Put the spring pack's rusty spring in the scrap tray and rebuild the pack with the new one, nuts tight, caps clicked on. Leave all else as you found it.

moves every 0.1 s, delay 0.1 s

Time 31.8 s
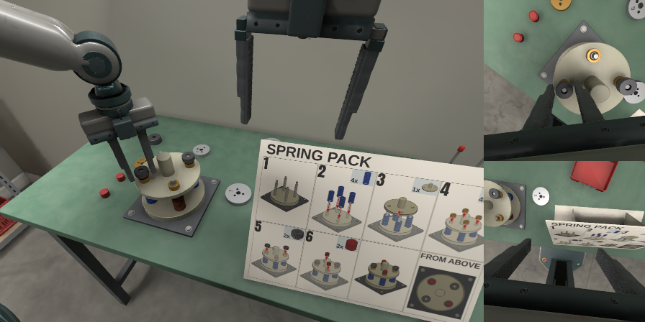C542 R516547324500600500596500471128e585467274 L438597349500600500588500547040e374494306 E517541

L500499499501571500500
L500499499501571500500
L501499498501571500500e491521506
L501499498500571501500
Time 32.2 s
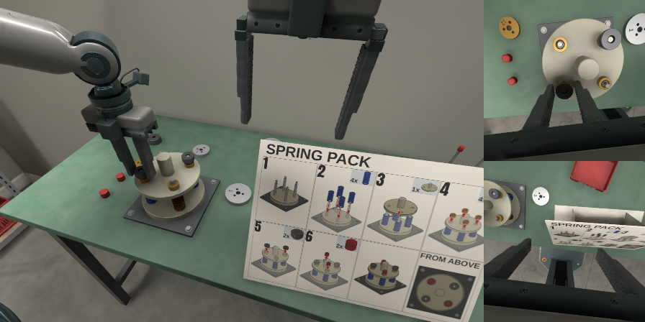C542 R516547324500600500596500471128e585467274 L438597349500600500595500468040e369501307 E517541

L501499498500571500500
L501499499500570500500
L500499499500569500500
L500499499500569500500
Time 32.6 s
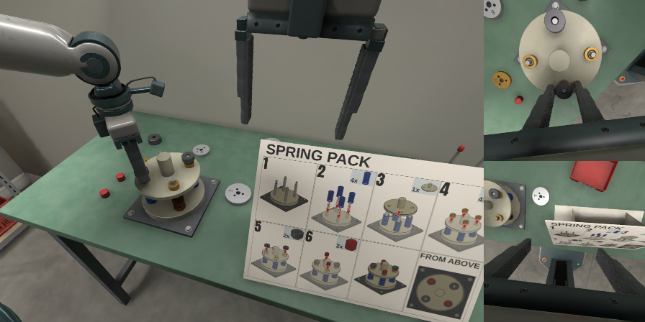C542 R516547324500600500596500471128e585467274 L438597348500600500542500409040e366507308 E517541

L500499499501570500500
L501499499501571500500
L501499499501571500500
L501499498500571500500
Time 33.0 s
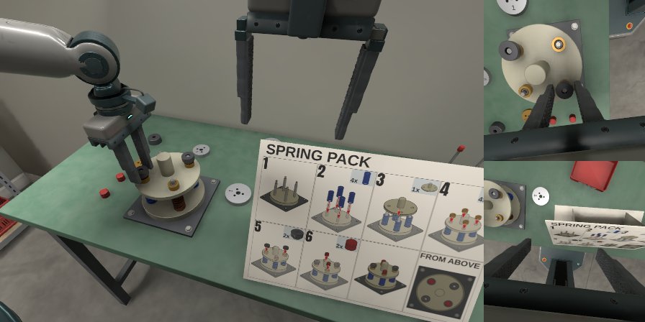C542 R516547324500600500596500471128e585467274 L438598349500600500464500407040e365511309 E517541

L501499499500571500500
L501499499500571500500e497512504
L500499499501571500500
L500499499501571500500
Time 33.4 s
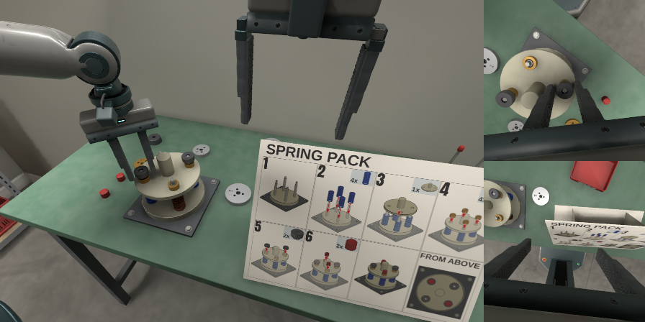C542 R516547324500600500596500471128e585467274 L438598349500600500404500472040e363515310 E517541

L500499498500563500500
L501498498500542500500
L501499498500521500500
L501499499
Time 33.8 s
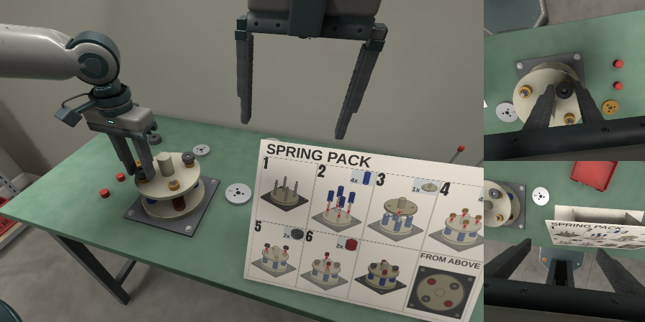C542 R516547324500600500596500471128e585467274 L438597348500600500407500536040e363516310 E517541

L501499499500501500460
L501499499500500500500
hold
hold
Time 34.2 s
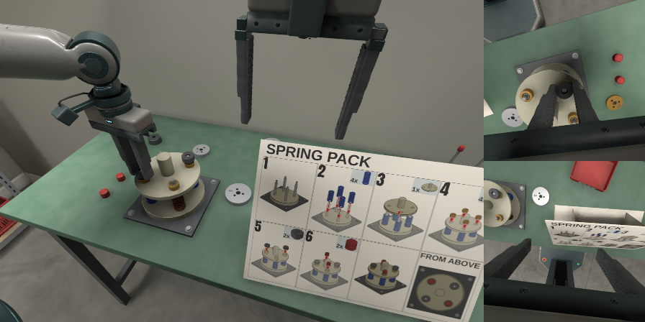C542 R516547324500600500596500471128e585467274 L438597349500600500408500539030e363516311 E517541

L501499499500491500500e500503502
L501499499500470500500
L501499499500449500500
L501499499500436500500
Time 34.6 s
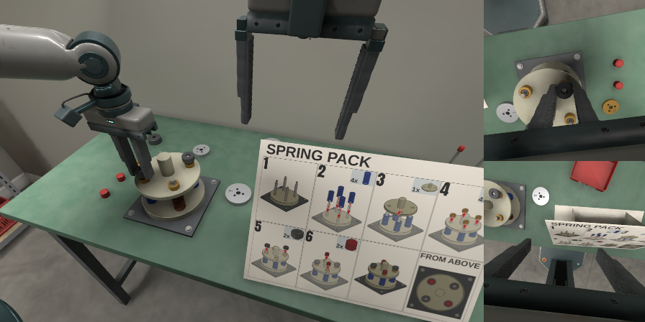C542 R516547324500600500596500471128e585467274 L438598349500600500402500522030e363517311 E517541

L501499499500431500500e504491499
L501499499500429500500
L501499499500429500500
L501499499500429500500e505489499
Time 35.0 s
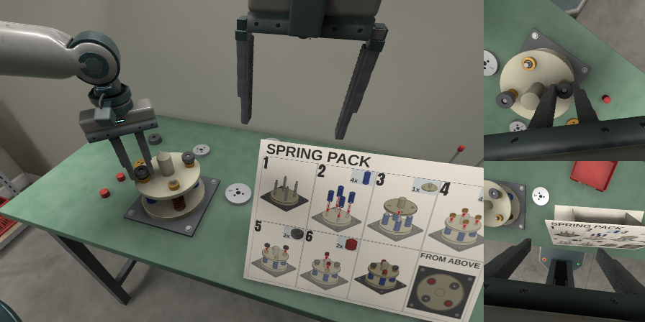C542 R516547324500600500596500471128e585467274 L438597349500600500421500438030e364512310 E517541

L501499499500429500500
L501499499500428500500
L501499499500428500500e506488499
L501499499500429500500
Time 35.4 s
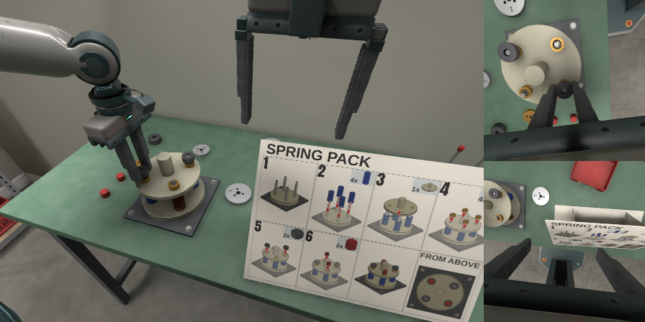C542 R516547324500600500596500471128e585467274 L438597349500600500481500402030e365509309 E517541

L501499499500429500500
L501499499500429500500
L501499499500429500500
L501499499500429500500e509484497
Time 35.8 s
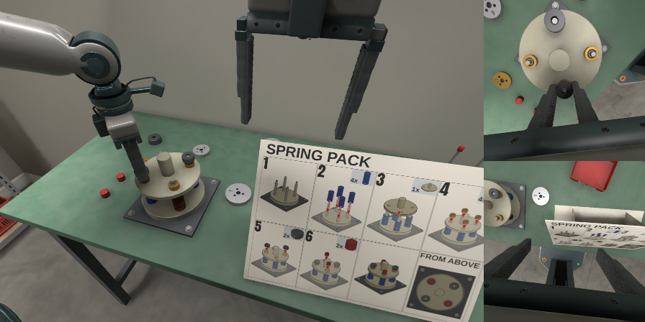C542 R516547324500600500596500471128e585467274 L438597349500600500558500419030e367504308 E517541

L501499499500429500500
L501499499500428500500
L501499499500428500500
L501499499500428500500
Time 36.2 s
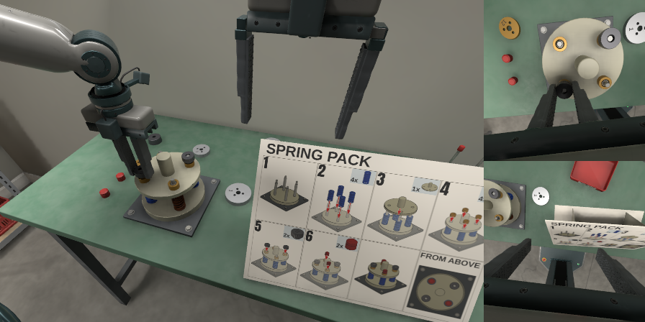C542 R516547324500600500596500471128e585467274 L438597349500600500600500497030e372496306 E517541

L501499499500429500500
L501499499500429500500
L501499499500429500500
L501499499500429500500e523475497
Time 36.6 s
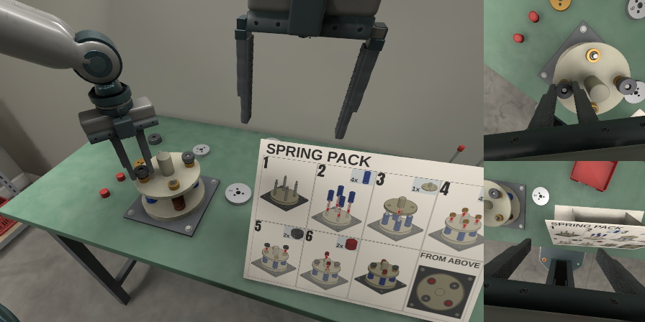C542 R516547324500600500596500471128e585467274 L438597349500600500577500563030e377490305 E517541

L501499499500437500500
L501499499500458500500
hold
hold
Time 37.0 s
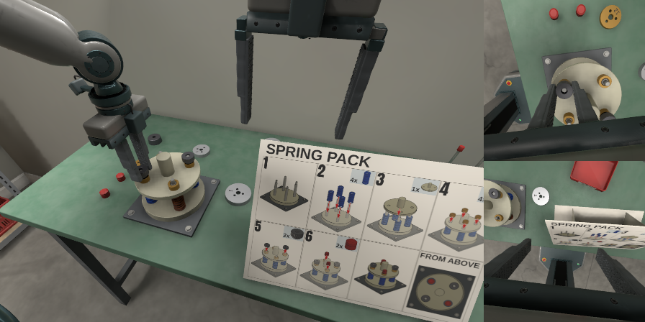C542 R516547324500600500596500471128e584467274 L437597349500600500522500598030e384481303 E517541

hold
hold
L501499499500500500515
L501499499500500500510
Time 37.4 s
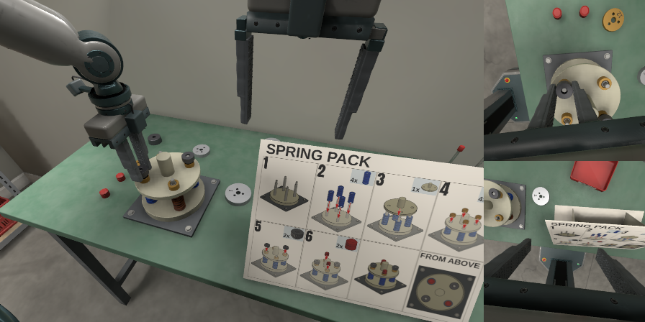C542 R516547324500600500596500471128e584467274 L438597349500600500521500598033e384481303 E517541

L501499499500501500500
L501499498500518500500e482520505
L500499498500540500500
L500499498500559500500
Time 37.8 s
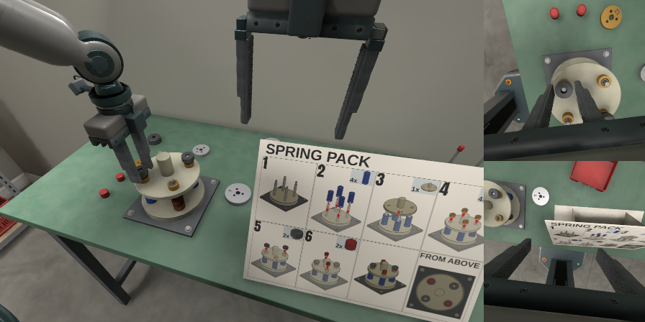C542 R516547324500600500596500471128e584467274 L438597349500600500537500593040e380485304 E517541

L499499499501568500500
L501499499501571500500
L501499499500571500500
L501499499500571500500
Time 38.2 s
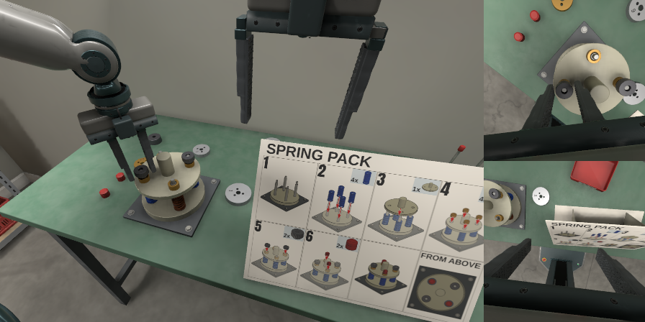C542 R516547324500600500596500471128e585467274 L438597349500600500587499549040e374493305 E517541

L500499499500571500500
L500499499500571500500e488523507
L500499499500571501500
L501499498500570501500
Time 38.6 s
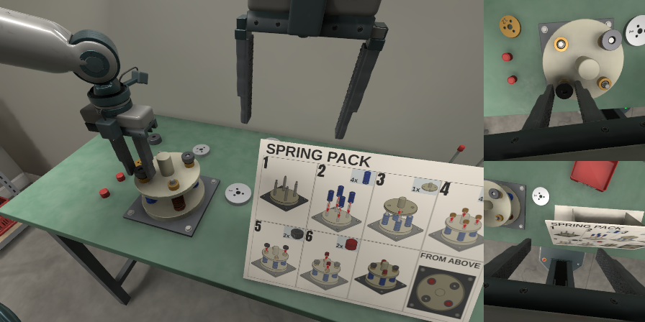C542 R516547324500600500596500471128e585467274 L438597349500600500595500470040e369500307 E517541

L501499499501569500500
L501499499500569500500
L500499498500570500500
L501499499500571500500
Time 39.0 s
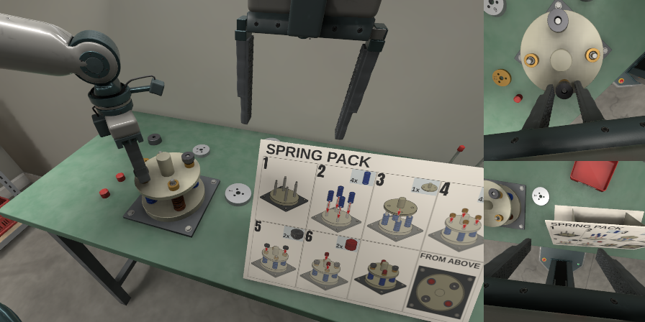C542 R516547324500600500596500471128e585467274 L438597349500600500545500411040e367506308 E517541

L501499499500571500500
L501499499501571500500
L501498499501571500500
L500499498500571500500
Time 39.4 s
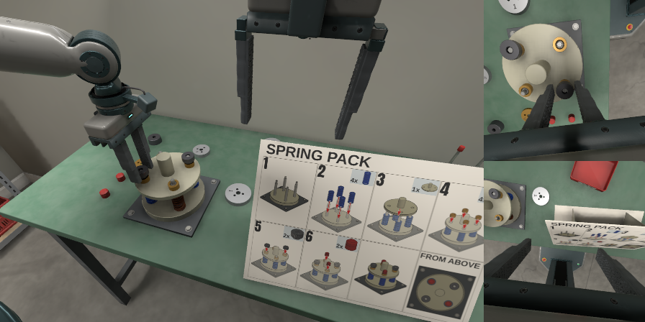C542 R516547324500600500596500471128e585467274 L438597349500600500466500406040e365510309 E517541

L501499498500571500500
L501499499500571500500e496513504
L501499499500571500500
L500499499500571500500
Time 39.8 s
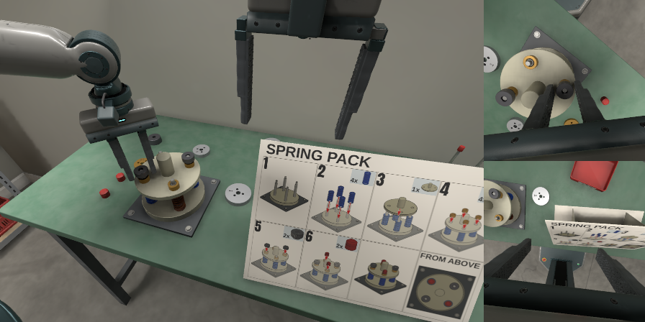C542 R516547324500600500596500471128e585467274 L438597349500600500405500470040e364514310 E517541

L500499499500571500500
L500499499500555500500
L501499498500533500500
hold
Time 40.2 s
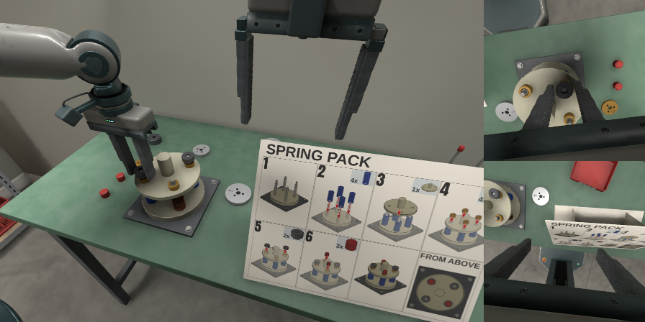C542 R516547324500600500596500471128e585467274 L438597349500600500405500532040e363516311 E517541

L501499499501504500460
hold
hold
hold
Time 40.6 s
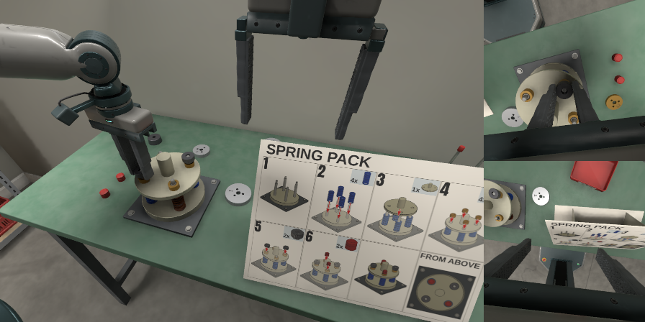C542 R516547324500600500596500471128e585467274 L438597349500600500408500539031e363516311 E517541

L501499499500499500500
L501498499500483500500e500502501
L501498499500461500500
L501498499500442500500
L501498499500433500500
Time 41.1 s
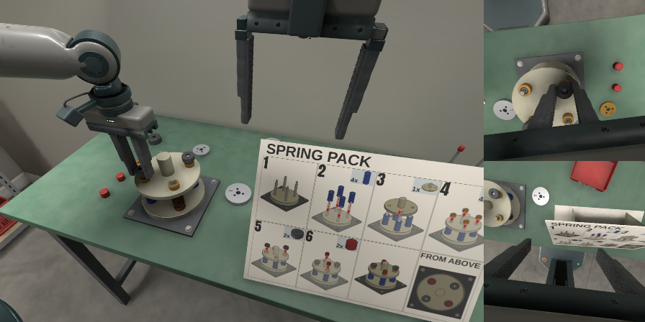C542 R516547324500600500596500471128e585467274 L438597349500600500400500506031e363515310 E517541

L501498499500430500500e503492499
L501498499500429500500
L501498499500429500500
L501498499500429500500
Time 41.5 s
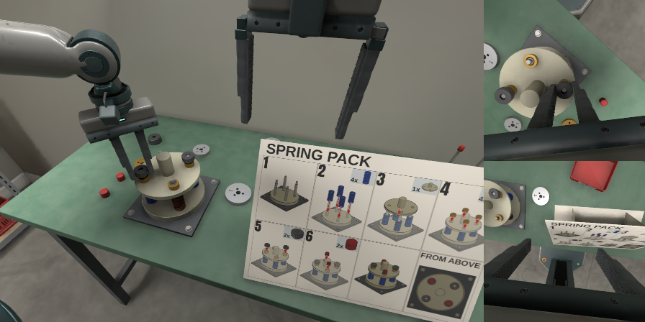C542 R516547324500600500596500471128e585467274 L438597349500600500420500440031e364513310 E517541

L501498499500429500500e504489498
L501498499500428500500
L501498499501428500500
L501498499500428500500
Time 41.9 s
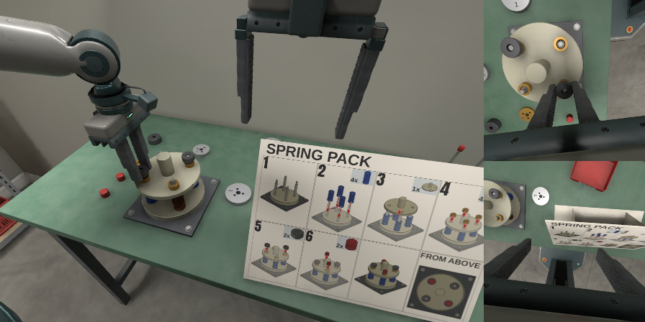C542 R516547324500600500596500471128e585467274 L438597349500600500499500400031e366508309 E517541

L501498499500429500500e507486498
L501498499500429500500
L501498499500429500500
L501498499500429500500
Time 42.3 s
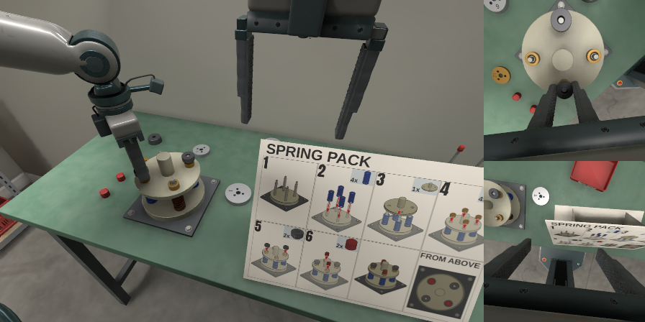C542 R516547324500600500596500471128e585467274 L438597349500600500572500431031e368503308 E517541

L501498499500429500500e511482497
L501498499500429500500
L501498499500429500500
L501498499500429500500
